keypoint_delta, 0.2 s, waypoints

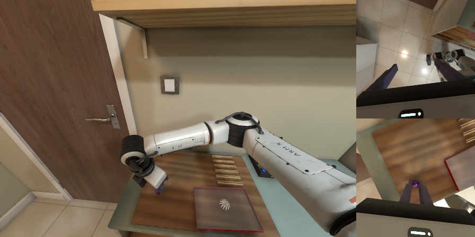R -77 474 275, 15 97 19, 80 0 -60, 21. L -445 334 -47, 0 100 0, 93 0 36, 128. Base. Head -21 30. Camera 530, 0 50 87, 100 0 0

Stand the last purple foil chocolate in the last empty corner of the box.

R516462504504500497496500502 L500500500 B500500500 E500500
